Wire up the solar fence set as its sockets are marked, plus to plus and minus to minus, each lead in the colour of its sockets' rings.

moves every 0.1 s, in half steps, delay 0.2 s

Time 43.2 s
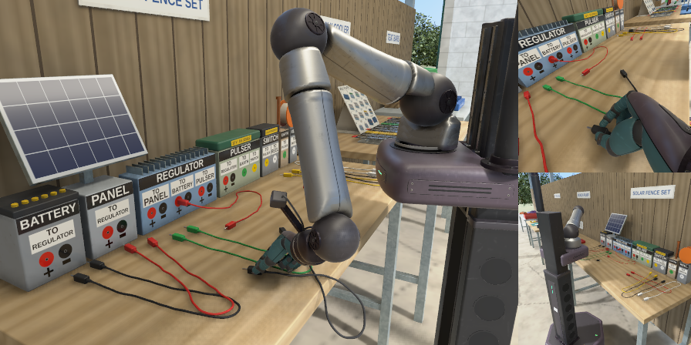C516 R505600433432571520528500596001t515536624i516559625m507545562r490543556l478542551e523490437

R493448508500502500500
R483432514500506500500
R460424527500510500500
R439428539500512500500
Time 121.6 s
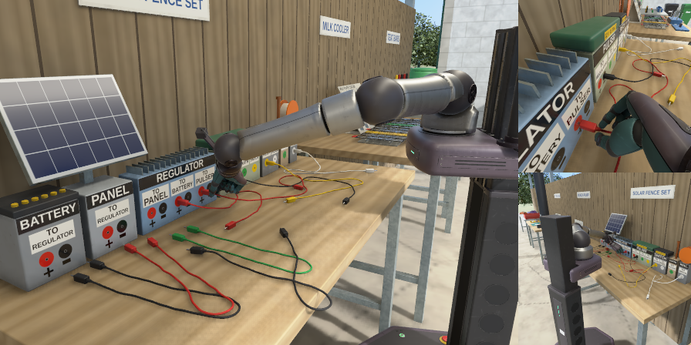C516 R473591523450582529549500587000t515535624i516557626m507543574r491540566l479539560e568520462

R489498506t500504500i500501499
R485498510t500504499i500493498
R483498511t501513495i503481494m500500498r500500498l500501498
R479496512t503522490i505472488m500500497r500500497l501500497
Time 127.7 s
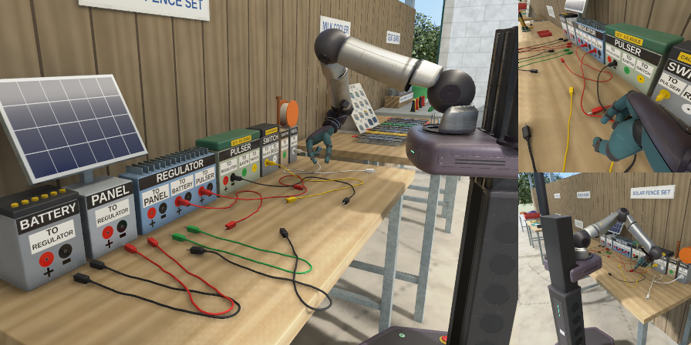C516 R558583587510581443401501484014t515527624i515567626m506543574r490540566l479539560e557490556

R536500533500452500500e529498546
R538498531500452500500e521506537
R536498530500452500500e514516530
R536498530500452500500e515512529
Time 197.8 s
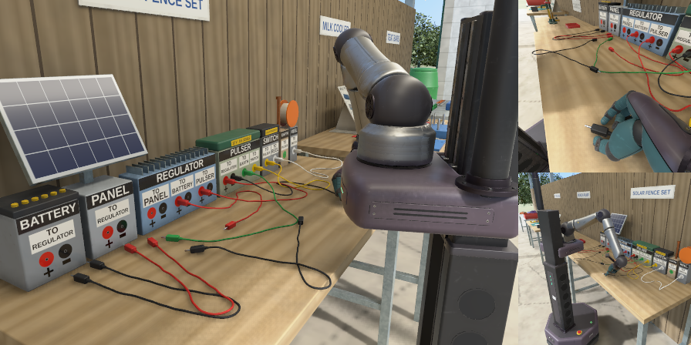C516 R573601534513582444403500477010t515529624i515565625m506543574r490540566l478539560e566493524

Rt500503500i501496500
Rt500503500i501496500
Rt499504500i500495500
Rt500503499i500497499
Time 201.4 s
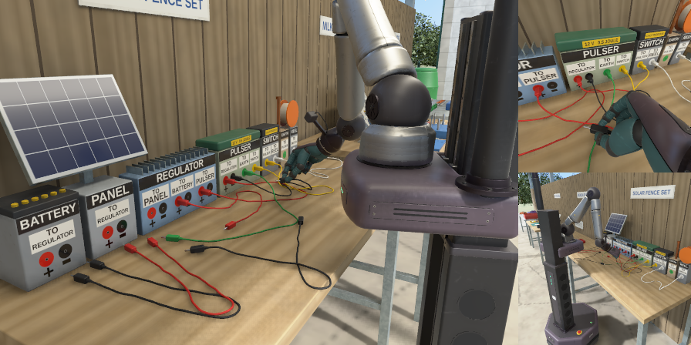C516 R524582531445582482470500595001t516535624i518558625m506545563r490543556l478542551e556457499

R444498491500548500500
R444498491502548499500
R445498492502550499500
R443498492502550499500
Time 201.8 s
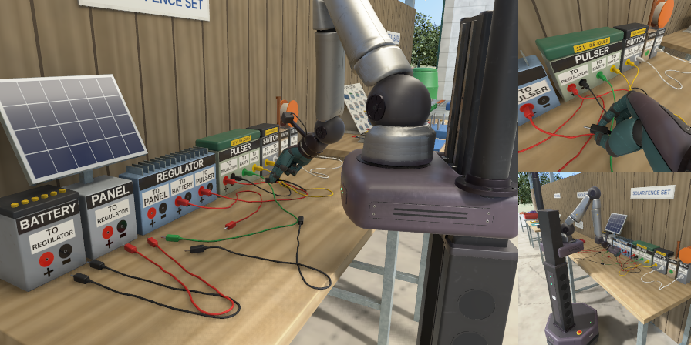C516 R514582530442582498497501600001t516535624i518558625m506545563r490543556l478542551e545455494

R443500492500550500500
R443500492500548500500
R444500494500548500500
R440500492500546500500
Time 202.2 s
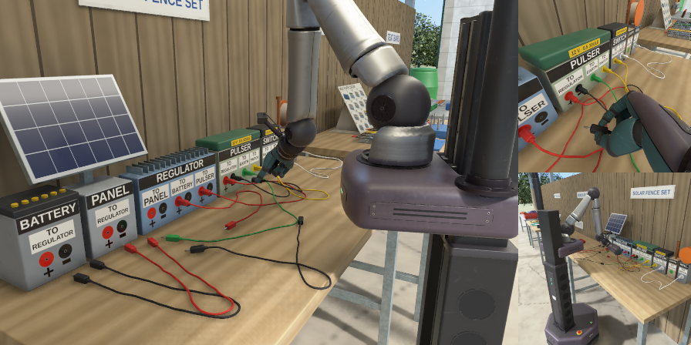C516 R504582529445582515526500597001t516535624i518558625m506545563r490543556l478542551e531455483

R424506494500538500500
R409516495500526500500t505518493
R411534507500514500500
R426546516
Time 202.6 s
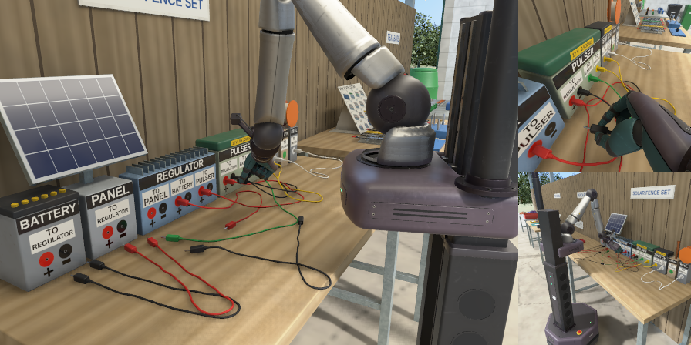C516 R492583529450582528549500587001t516535624i518558625m506545563r490543556l478542551e518457470

R446542522
R463524521
R480508513t502517494i502481492
hold
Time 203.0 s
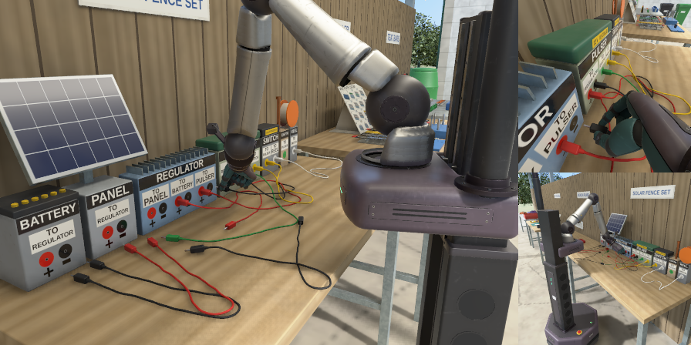C516 R480589531451582529552500585001t518535624i518559625m506545563r490543556l478542551e508465467

hold
hold
hold
hold
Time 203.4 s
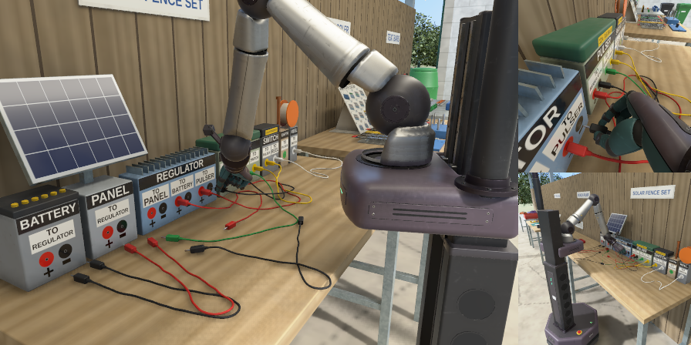C516 R477591532451582530552500585001t518535624i518558625m506545563r490543556l478542551e507467468

R504500502
hold
hold
R503498500
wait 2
R498498501498504497500
R492498503497508492500
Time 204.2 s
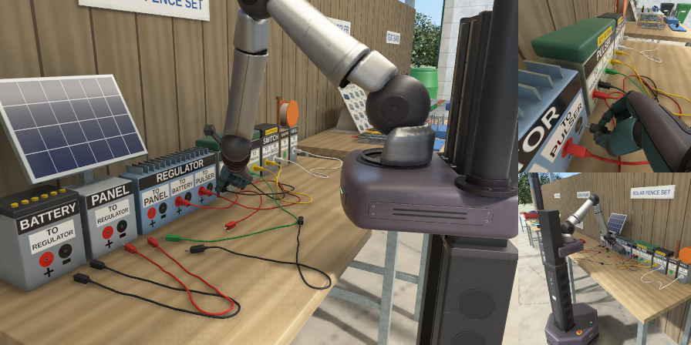C516 R478591533451582530552500585001t518535624i518558625m506545563r490543556l478542551e507467468

R488498504
R488500504498504497500
R489500506
R492498506
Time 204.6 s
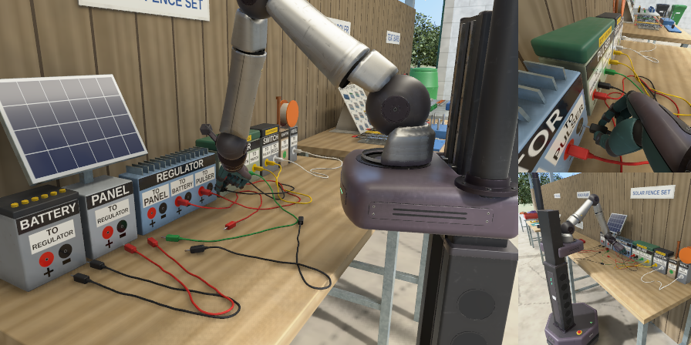C516 R477591533455584530555500584001t518535624i518558625m506545563r490543556l478542551e506467467

R495498504
hold
hold
hold
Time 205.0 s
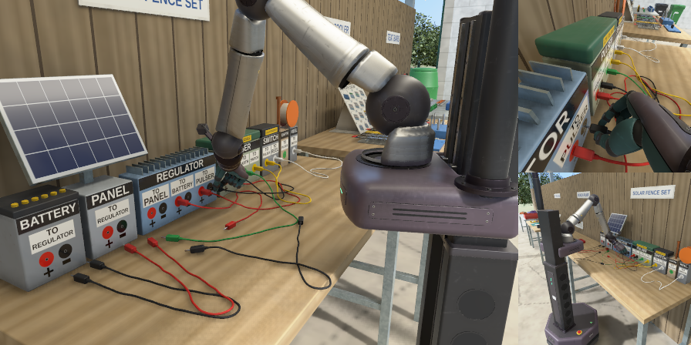C516 R475591534455584530555500583001t517535624i518558625m506545563r490543556l478542551e506468467

hold
R496500501t504523490i502475488
R491500502t504525489i503473487
R485500504
R484500505
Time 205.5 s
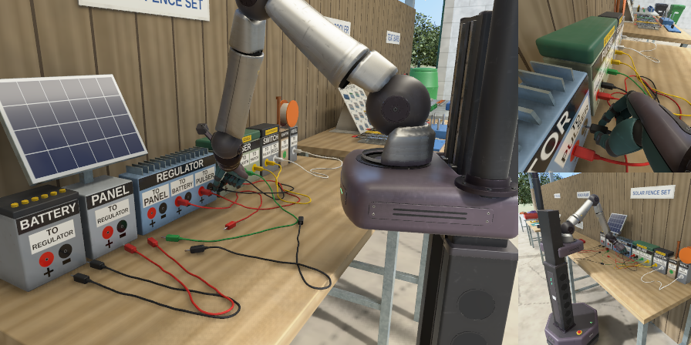C516 R475591534455584530555500583001t517536624i517558625m506545563r490543556l478542551e506468467

R481500508
R481500508
R479498509
R478498507
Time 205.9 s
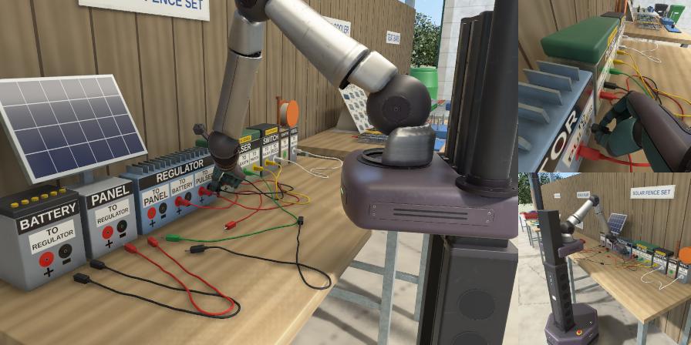C516 R473591535455584530555500583000t516536623i516559625m506545563r490543556l478542551e505469467

R478498507
Rt504524489
hold
hold
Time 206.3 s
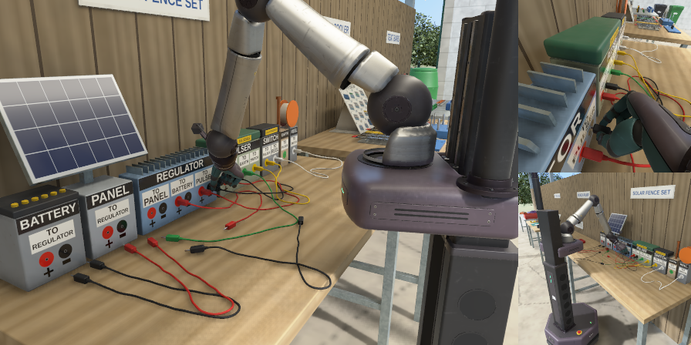C516 R472590535456584530556500583000t513537623i516559625m506545563r490543556l478542551e505469468

hold
hold
R488500502t504512496i502485495
R493500501t501500500i500499500
R498500501t501498500i500502500
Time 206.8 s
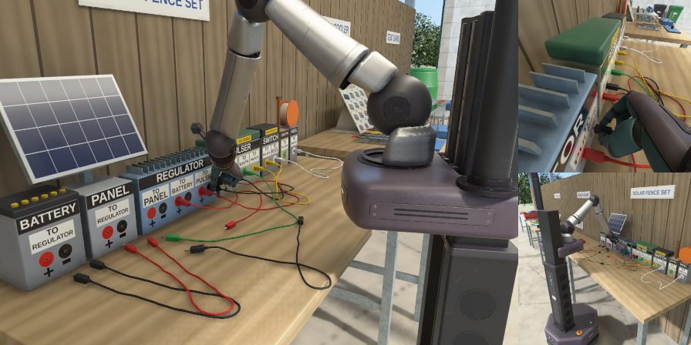C516 R472590536456584530556500583000t510538622i515560626m506545563r490543556l478542551e505469468

R506500501t501495500i500503499
R522500493501496502500t500495500i500503499
R537500486504492505500
R547502478505490506500t501498501m500500502r500499502l500499501
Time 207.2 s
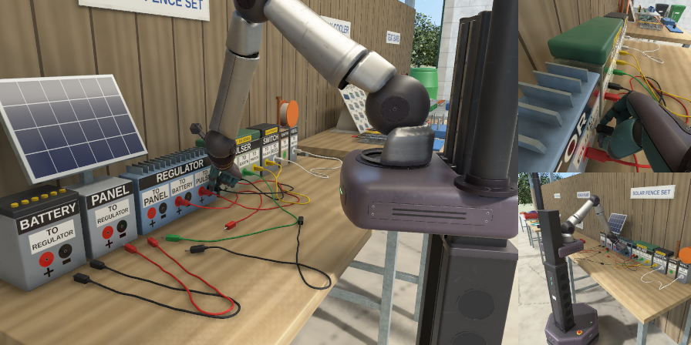C516 R471591536455584530555500583004t511536622i515564626m506545563r490543556l478542551e505469468

R545504477503490508500t503497501m500497504r500500504l501498505
R530502484t504497501m500499507r500499504l500499503
R517502492500496503500t503498501i500499500m500500504r500499503l501498503
R506500498m500500503r500497504l501498503
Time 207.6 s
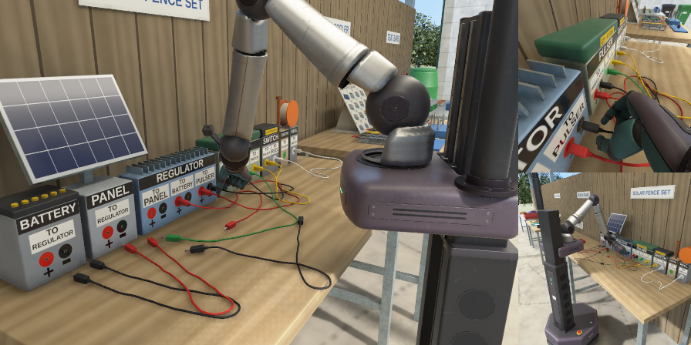C516 R478591532451582529551500586009t512531623i515566625m506543566r490543559l478540554e506468467

Rt501499501m500500502r500498504
Rm500500502r500499504
Rm500500502l500500501
R500498500t500505500i500495500m500501504l500501502
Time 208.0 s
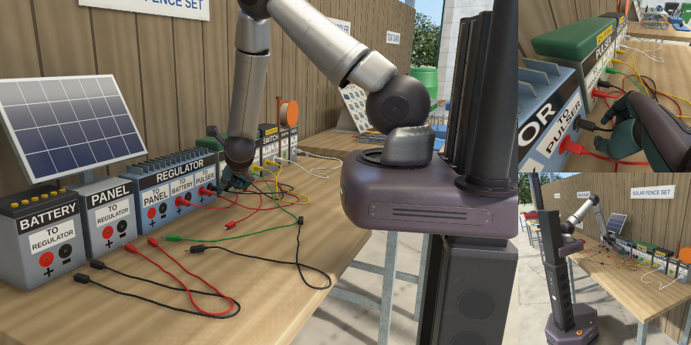C516 R479591532450582528550500587010t514529624i515566625m506543570r490540563l479538557e507467468

R498498501
Rt500505500i500495500
R498498501t500505500i501495500
Rt500504500i501495500
Rt500505500i501494500
